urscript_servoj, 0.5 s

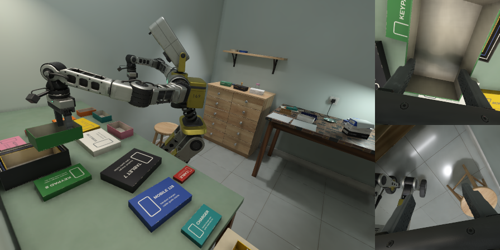R joints 110 70 -97 117 102 -98 27, 371 -300 162, 0 1 -100, 34 -94 -1, 78. L joints 101 54 -90 59 91 -101 51, 520 447 177, 0 0 -100, 72 -70 0, 71. Torso joints 337. Base. Camera 170 1136 526, -17 -89 -41, -98 14 11
servoj([1.9186, 1.2298, -1.6866, 2.0428, 1.7769, -1.7045, 0.4701]) # right
rq_move(75) # right
servoj([1.7674, 0.9494, -1.5630, 1.0381, 1.5836, -1.7683, 0.8902]) # left
rq_move(89) # left
set_torso([0.337])
set_base([0.000, 0.000, 0.0000])

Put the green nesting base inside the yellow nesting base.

servoj([1.9202, 1.2341, -1.6852, 2.0506, 1.7776, -1.7052, 0.4737]) # right
servoj([1.7699, 0.9557, -1.5621, 1.0485, 1.5835, -1.7695, 0.8944]) # left
rq_move(82) # left
set_base([0.069, 0.000, -0.0001])
